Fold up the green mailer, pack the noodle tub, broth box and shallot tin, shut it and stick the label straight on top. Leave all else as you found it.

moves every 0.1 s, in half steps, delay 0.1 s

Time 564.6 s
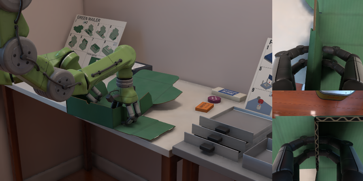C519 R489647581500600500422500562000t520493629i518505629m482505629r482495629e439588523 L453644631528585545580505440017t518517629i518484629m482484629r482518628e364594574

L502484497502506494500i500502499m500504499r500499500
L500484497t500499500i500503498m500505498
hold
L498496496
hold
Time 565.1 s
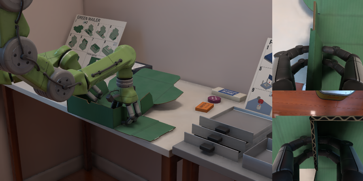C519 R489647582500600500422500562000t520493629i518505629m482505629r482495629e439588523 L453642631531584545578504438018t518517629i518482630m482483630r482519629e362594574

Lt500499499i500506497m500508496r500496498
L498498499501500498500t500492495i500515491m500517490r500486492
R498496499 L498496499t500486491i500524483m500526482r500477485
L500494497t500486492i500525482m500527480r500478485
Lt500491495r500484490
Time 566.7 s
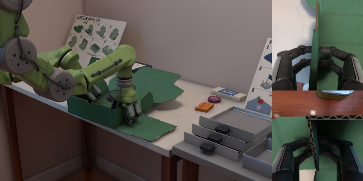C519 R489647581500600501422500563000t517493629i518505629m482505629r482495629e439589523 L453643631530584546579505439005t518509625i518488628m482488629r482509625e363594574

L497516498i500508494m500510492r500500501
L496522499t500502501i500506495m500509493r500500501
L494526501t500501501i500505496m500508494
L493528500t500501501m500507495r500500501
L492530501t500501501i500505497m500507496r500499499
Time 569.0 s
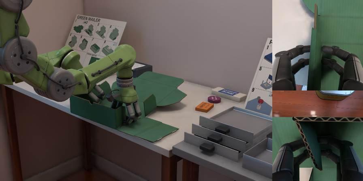C519 R489647582500600500422500562000t517493629i518505629m482505629r482495629e439588523 L456642630532583545578504437016t518515631i518483631m482483631r482517631e364593574

R498496499 L500496497r500499499
Lt500500499i500505498m500505498r500495498
L498496499t500493494i500518490m500518490r500484491
Lt500485489i500528481m500527481r500475482
Lt500483487i500529477m500529477r500474480
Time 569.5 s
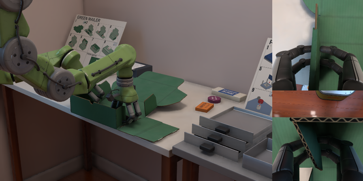C519 R489646581500600500422500562000t517493629i518505629m482505629r482495629e439588523 L456642629532584545578504437006t518509628i518488629m482488629r482509628e364593574

Lt500486490i500525481m500525481r500479485
hold
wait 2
L498502499t500488491i500523482m500524482r500481486
L498508499t500491494i500519487m500519487r500486491
L498514499t500494496i500515490m500515490r500490494
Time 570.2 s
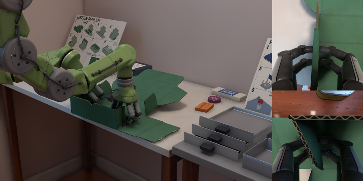C519 R489646581500600500422500562000t517493629i518505629m482505629r482495629e439588523 L456642630532584544578504437004t518508628i518488629m482488629r482509628e364593574

L498518499t500496498i500512493m500512493r500493497
L496522499t500497498i500510494m500510494r500495498
Rt502517487i499474476m500474477 L494528501t500498499i500508495m500508495r500496499
Ri499474476 L493534500t500498499i500507496m500507496r500495498
Ri499474476 L492536501502500501500t500499500m500506497r500496498
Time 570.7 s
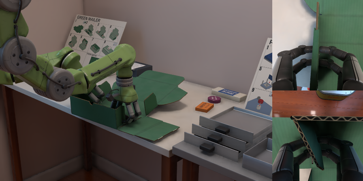C519 R489646581500600500422500562000t519493629i518505629m482505629r482495629e439588523 L456643630532584544578503437005t518509628i518488628m482488629r482509628e365593575

Rt499517488i499474477 L492536501i500506497
Ri499474477 L492536501m500506498r500497499
Ri499474477 Lt500499500i500505498m500505498
Ri499474477
Ri499474477
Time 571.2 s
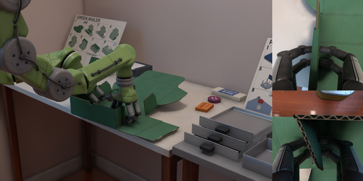C519 R489646581500600500422500562000t518493629i518505629m482505629r482495629e439588523 L456644630531584544578504438005t518509628i518488628m482488628r482509627e366593575

Ri499474477 Lr500498499
Ri499474477 L492530501502502497500t500499500i500504499m500504499
Ri499474477 L494512501t500499500i500501500m500502500r500499500
Ri499474477 L497496498t500501500i500499500m500499500r500501500
Ri499474477 L498488499
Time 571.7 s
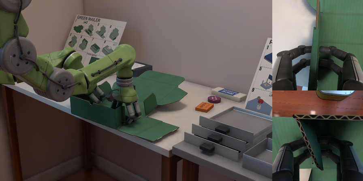C519 R489646581500600500422500562000t518493629i518505629m482505629r482495629e439588523 L456644630529585544578505438007t518510628i518487629m482487629r482510628e366593575

Rt501517487i498474477 L498480499501502496500t500502499i500499499m500499499r500502499
Ri498474477 L495462494494506498500t500503500i500499499m500499499r500502500
Ri498474477 L490446490486510499500t500508500i500495499m500496499r500506500
Ri498474477 L487440490486508502500t500508502i500494501m500494500r500509502
Ri498474477 L486440492488502506500i500493501m500494500r500509502
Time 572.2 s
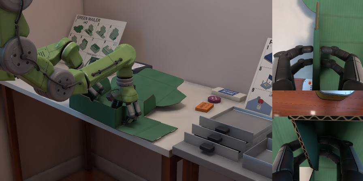C519 R489646582500600500422500562000t519493629i518505629m482505629r482495629e439588523 L455633628532587537575500434021t518517629i518481629m482480630r482517629e365591575

Ri498474477 L480444493488500509500t500503502i500495502m500495501r500507502
Ri498474477 L478442493491500508500r500505502
Ri498474477 L477444490492500507500i500501500r500502501
Ri498474477 L480444487492500507500i500503500m500501500r500498500
Ri498474477 L485444486494500508500m500503500
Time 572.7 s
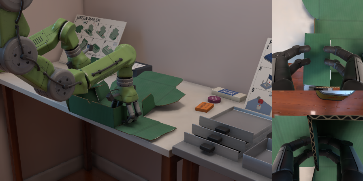C519 R489646582500600500422500562000t519493629i518505629m482505629r482495629e439588523 L450619626527592529575499434028t518521631i518477630m482475631r482524631e366586577

Ri498474477 L489442484495498506500m500504500r500497499
Ri499474477 L492442481495498506500
Ri499474477 L492446481494500505500r500499500
Ri499474477 L494466488
Ri499474477
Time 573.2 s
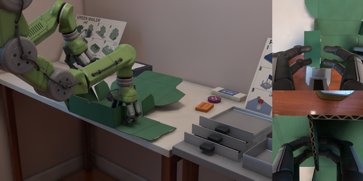C519 R489646582500600500422500562000t519493629i518505629m482505629r482495629e439588523 L448606622523594526575500434026t518520631i518479630m482479631r482521630e369581577

Ri499474477 Lt500501500
Ri499474477
Rt500513491i499479484m500479484r500521484 L498498499500494500500t500504500i500497500m500497500r500503500
R497498500500506500500t500505497i500492495m500492495r500508495 L499496494492468494500t500509500i500491500m500491500r500508500
R498494499500510500500t500499500i500499500m500499500r500501500 L502496491483440490500t500512503i500486504m500486504r500514504
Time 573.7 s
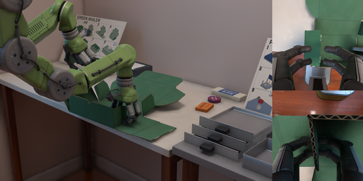C519 R489646582500600500423500564000t519493629i518505629m482505630r482495629e439588523 L448606622522594526581497441033t518525631i518476631m482476631r482524631e370580578

R498490499500508500500t500499500i500501500m500501500r500499500 L503496490478426486500t500513509i500484512m500484512r500516512
R501486498500504500500i500499500m500499500r500501500 L503496490478424486500t500517515i500482515m500482515r500518515
R501484498i500500499m500500499r500500499 L504496491480424487500t500517512i500485510m500485510r500515510
R502476497t500497499i500503499m500503499r500497499 L507498490480424487500t500512506i500488505m500488505r500512505
R505448496t500490500i500511500m500510500r500489500 L510500487481422488500
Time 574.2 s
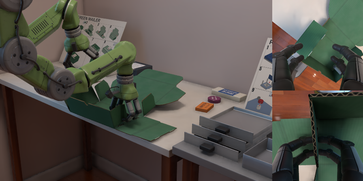C519 R490642581500600500425500566002t519490629i518508629m482508630r482493630e439587523 L449605619517596521598481508081t518549647i518452646m482451646r482548646e375580579

R511418498t500488500i500513500m500510500 L512502487482422491500t500502500
R516404505t500493501i500509501 L515504486482422494500t500502500m500499500
R524410515500500500500t500506501i500497501m500496500r500503501 L517506488483422492500
R540430540504500495500t500509501i500496501m500496501r500504501 L517508488483422492500
R555454564509500492500t500508500m500496500r500505500 L517508488483422492500e522490507
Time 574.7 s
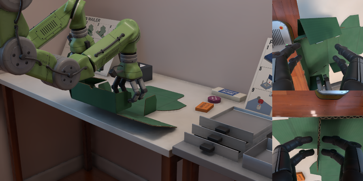C519 R494623584501600501425500567016t519484631i518516630m482514630r482485631e443581527 L453607616512598516571480568088t518552647i518448646m482448647r482552647e381580581

R562476577513500490500t500505500i500495500m500495500r500505500e527482530 L518510489484422495500e522486507
R564486581515500486500i500495500m500495500r500505500e520486523 L520512490484420495500e522488507
R564494581515500486500t500503500i500495500m500495500r500505500 L521516488487420498500
R564498581514500488500t500503500i500495500m500495500r500505500 L525518486488420499500
R562518574510500490500t500504500i500495500m500496500r500504500 L527524488489420502500
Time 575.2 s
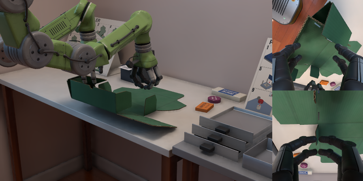C519 R512618604510599511425500566002t519491631i518510631m482508631r482492631e454573539 L458610613506599509507491599088t518552647i518448646m482448647r482552647e387578582

R552536564508500493500t500504500i500495500 L524528491489420502500
R530528540t500504497i500493496m500492495r500509495 L519532492489420502500
R509510514t500507495i500489493m500487492r500513492 L516538492489424502500
Rt500503498i500495497m500494497r500507497 L514560495493436500500
Rt500501499i500497499m500495498r500505498 L512584497497452498500
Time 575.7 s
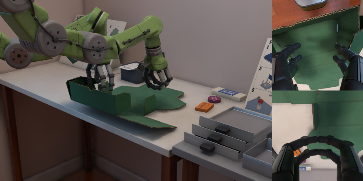C519 R521624615514598515425500566000t519495630i518506630m482506631r482495631e461567548 L465620611499600501440499580088t518552647i518448646m482448647r482552647e395580585

Ri500498499m500496498r500504498 L508602499498470499500
Rt500501499r500504497 L504602501500484497500
Rt500501499i500498498m500496497 L502574501
Rr500504497 L497540500
Rm500497498 L497518500501500498500
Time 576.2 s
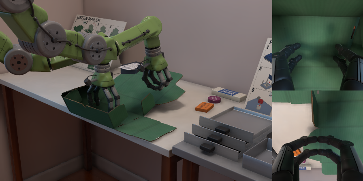C519 R521624615514598516425500566000t519493630i518506630m482506631r482494631e461567547 L467642611500600500425500567088t518552647i518448646m482448647r482552647e394586585

Rm500497498r500503498 L496516499
L496518499
L496520499
Rm500497498 L494522501
Lr500498501
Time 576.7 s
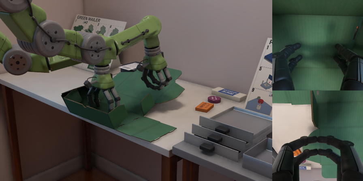C519 R521623615514598516425500566000t519493630i518506630m482506631r482494631e461567548 L467643611501600500425500566087t518552647i518449646m482449646r482553646e394586585

Rr500503498
Li500498501m500498501
Rr500502498
Rm500498498
R502502501 Lr500497502
R503502502
Li500497501m500497500
hold
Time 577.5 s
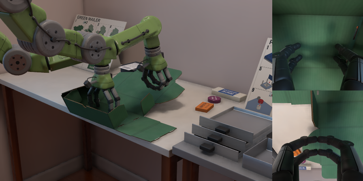C519 R521624615514598516425500566000t519493630i518506630m482507630r482494630e462567548 L467643611501600500425500566087t518552647i518449646m482449647r482553646e394586585

Lr500496501
hold
R500508500
R497522500501498498500
R496532499 Li500497501r500496502
R498532499 Lm500499500
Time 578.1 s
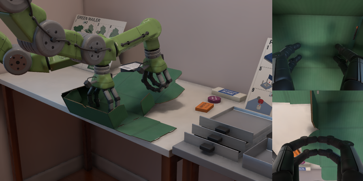C519 R521627615515598516425500566000t519493630i518506630m482507630r482494630e461568548 L467643611501600500425500566087t518552647i518449647m482447647r482553646e394586585

R497522498 Li500496501
R495512494 Lm500501500
R490502487503500500500
R485492484505500496500t500501499 Lr500495501
R480488477508500493500 Lm500501500
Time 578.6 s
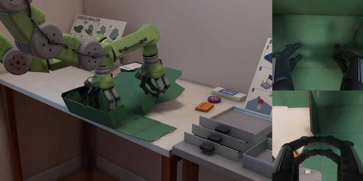C519 R518630613516597518425500566000t519493630i518506630m482507630r482494630e458573544 L467643611500600500425500566087t518552647i518449647m482447647r482553647e395586585

R476486475509500492500
R478490473512500491500t500504498i500493496m500493496r500507496 Li500495500
R475492474513500490500t500501500i500498499m500498499r500502499
R474496471514500488500 L496522499
R474498471514500488500i500499499m500499499r500501499
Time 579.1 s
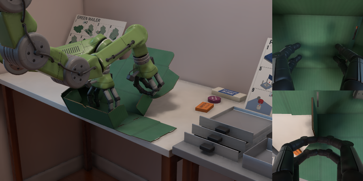C519 R512625606525592529425500566000t519494630i518506630m482507630r482494630e447584532 L467643611500600500425500566088t518552647i518448647m482448647r482552646e395586585

R474502471514500488500t500503498i500494496m500494496r500506496 Lr500495501
R473506472514500488500t500510492i500483487m500483486r500517486
R474508471514500488500t500516486i500475478m500475477r500525477
R474510471514502488500t500513490i500479483m500480483r500521482
R476514472512500491500t500509493i500484488m500485489r500515488
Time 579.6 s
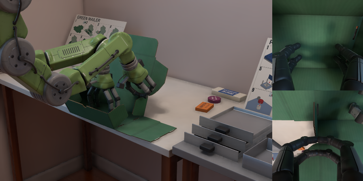C519 R507625600535585539425500566000t519495628i518505628m482505628r482495628e438591521 L467643611501600500425500566088t518552647i518448647m482448647r482553646e395586585

R475520474t500504497i500491494m500490494r500510493
R482520481t500500499i500497498m500496498r500504498 Lm500501500r500494502
R492514491t500496502i500503501m500502501r500498501
hold
R500508500m500502500 Li500495500
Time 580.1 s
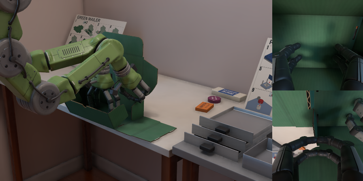C519 R502626595537582543424500566000t519493628i518506628m482507629r482493629e430595513 L467643611501600500425500566088t518552647i518448646m482448647r482552647e395586585

Rt500505497i500491494m500491493r500510493
Rt500513491i500480484m500481483r500520483 L496520499r500494501
R502508501t500516487i500476479m500477478r500523477 L496510499
R502508501t500512491i500481485m500482485r500518484 L497496498501500498500
R500508500t500493504i500506504m500509504r500491504 L497476498510500490500i500495501
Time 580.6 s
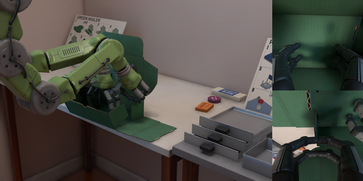C519 R503627595537583543425500566000t519494626i518505626m482506626r482495626e430595513 L467643611500600501425500566091t518552647i518445647m482448647r482550647e394586584

Rt500495504i500504504m500507504r500493504 L494458498519500482500i500499500r500497500
Ri500505505 L488450499524500478500i500503500r500503499
Rt500496504i500503503m500504503r500496502 L489452502527500478500i500505500r500505499
Rt500497504i500500501r500499501 L489456504527500478500
Rt500498503i500498500m500500501 L488460509527500478500i500502500
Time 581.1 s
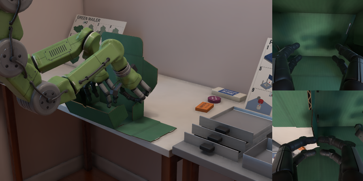C519 R502627595537583542425500566002t519491627i518509631m482513631r482488630e430595512 L465631611519596521425500566089t518552647i518447647m482448647r482551647e382593578

Rt500497502i500497498m500498498r500502498 L478468516527500478500
Rt500505497i500486489m500486489r500514489 L468476523524500481500
Rt500512493i500477480m500476481r500524481 L464488528514500488500
Rt500514491i500477479m500477481r500523481 L466496529506500495500
Rt500512493i500481484m500482488r500517488 L468502529500500500500
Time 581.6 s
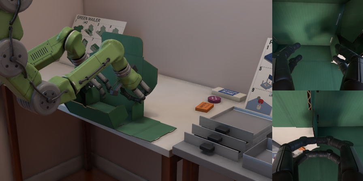C519 R503627595537583542424500566000t519493626i518504626m482506625r482495625e430595512 L459626617532588535425500566088t518552647i518448647m482448647r482552647e371598574

Rt500508496i500485490m500487493r500512493 L470506530498500503500
Rt500504498i500490493m500492496r500507496 L474512531496500505500
Rt500500501i500496497m500497499r500502499 L478518529494500505500
Rt500496503i500502501m500504502r500497502 L484524528491498508500
Rt500495504i500505503m500506504r500494504 L490526527491500508500t500497500i500502500m500503500r500497500
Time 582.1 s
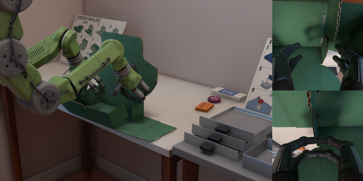C519 R503627595537583542425500566000t519493626i518504627m482506626r482494626e430595512 L453629625529590532425500566088t518552647i518448647m482448647r482552647e368598576

Rt500502500i500494496m500496497r500505497 L496520522492500507500t500495500i500504500m500505500r500495500
Rt500509494i500483486m500483487r500517487 L498514516494500505500i500505500m500505500
Rt500513491i500478480m500477481r500523481 L500512510496500505500t500497500i500505500m500505500r500495500
Ri500480483m500480485r500519485 L501510508496500505500i500505500m500505499r500495499
Rt500508495i500485488m500485489r500515490 L503510510495500504500t500498500i500505498m500505497r500495497
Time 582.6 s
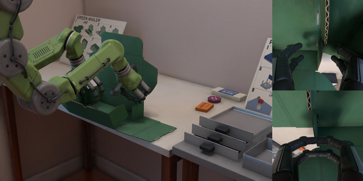C519 R503627595537583542425500566000t519493625i518504626m482506626r482495625e430595512 L452634630523594526425500566077t518547647i518454647m482455646r482545646e372597580

Rt500505498i500490493m500490494r500510494 L504510511495500504500t500498500i500505497m500506494r500495495
Rt500501501i500495497m500495498r500505498 L504510511495500504500t500497499i500506493m500505493r500495493
Rt500497503i500501501m500501501r500499501 L504510508495500504500t500496497i500505493m500504493r500496493
Rt500493504i500507503m500507503r500493503 L502506504t500495494i500504493m500504493r500496493
Rt500496503i500502501m500502501r500498501 Lt500495493i500504493m500504493r500496493
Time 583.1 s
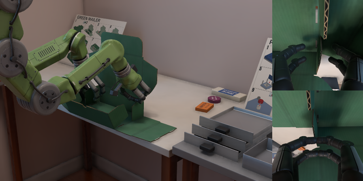C519 R503627595537583542425500566000t519491625i518506627m482508627r482493627e430595512 L453637632520596522425500566063t518541644i518463639m482464637r482536637e375595583

Rt500506498i500489492m500489492r500511493 L500498500500500500500t500495493i500504493m500505494r500496493
Rt500515491i500477481m500477482r500522482 Lt500496494i500504494m500505496r500496495
Ri500479482m500479483r500521483 Lt500496495i500505497m500505498r500496498
Rt500510494i500482486m500482487r500517487 Lt500497495i500505498m500504499r500495499
Rt499507497i500487491m500487492r500512492 Lt500496495m500505500r500495500
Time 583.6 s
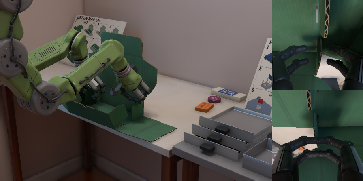C519 R503627595537583542425500566000t519493624i518504625m482506625r482495625e430595512 L453637632520596522425500566048t518534634i518470631m482471631r482530631e375595583

Rt499503500i500492495m500492496r500507496 Lt500496497i500505500m500505500r500495500
Rt500499502i500497499m500498499r500502499 Lt500496498i500505500m500505500r500495500
Rt500495503i500503502m500504502r500496502 Lt500496500i500505500m500505500r500495500
Rt500493504i500506503m500507503r500493503 Lt500496500i500505500m500505500r500495500
Rt500501500i500496497m500496497r500504497 Lt500494500i500505500m500505500r500495500
